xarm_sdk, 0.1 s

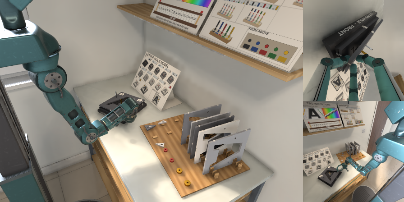R 467 249 906, 19 89 -42, 10 41 91, 17, tips 0 -16 151, 14 8 152, -15 9 153. Base. Camera 55 -792 1713, 42 72 -55, 87 -50 1
arm.set_servo_cartesian([467.2, 249.2, 905.7, 114.9, -0.5, 167.5])
arm.set_gripper_position(98)
arm.move_thumb(0.0, -16.4, 151.1)
arm.move_index(14.3, 8.2, 152.1)
arm.move_middle(-15.1, 8.7, 152.8)
base.move(0.0, 0.0, 0.0)

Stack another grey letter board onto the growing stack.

arm.set_servo_cartesian([464.1, 237.3, 906.4, 115.9, -0.4, 167.4])
arm.set_gripper_position(69)
arm.move_thumb(0.0, -11.4, 155.1)
arm.move_index(13.3, 7.2, 153.2)
arm.move_middle(-13.9, 7.6, 152.6)
base.move(0.1, 0.0, 0.0)
